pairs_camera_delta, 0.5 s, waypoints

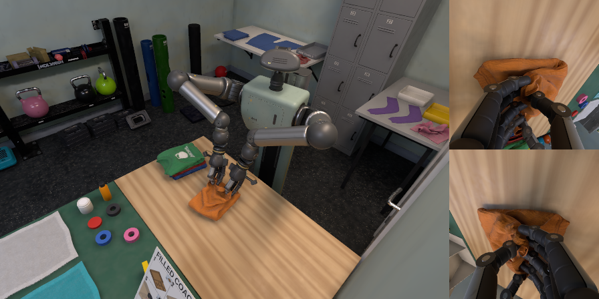R -50 156 1259, -14 95 29, 57 -16 80, 1, tips 0 -11 145, 23 0 145, 0 8 148, -23 -4 145. L 21 198 1216, -40 81 43, -51 19 -84, 1, tips 0 10 145, 23 1 144, 0 -9 149, -23 4 144. Base. Camera 1824, 3 -75 -66

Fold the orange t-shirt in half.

R: position x=+5 y=+14 z=+27 rotation rx=-3.0 ry=-1.6 rz=+1.8 grip=-1 thumb thumb_x=+0 thumb_y=+7 thumb_z=-3 index index_x=+0 index_y=+0 index_z=-1 middle middle_x=+0 middle_y=-9 middle_z=-3 ring ring_x=+0 ring_y=+0 ring_z=+0 | L: position x=+5 y=+15 z=+23 rotation rx=-2.9 ry=-1.8 rz=+1.3 grip=-1 thumb thumb_x=+0 thumb_y=-14 thumb_z=-7 index index_x=+0 index_y=+1 index_z=+0 middle middle_x=+0 middle_y=+15 middle_z=-6 ring ring_x=+0 ring_y=+3 ring_z=-2
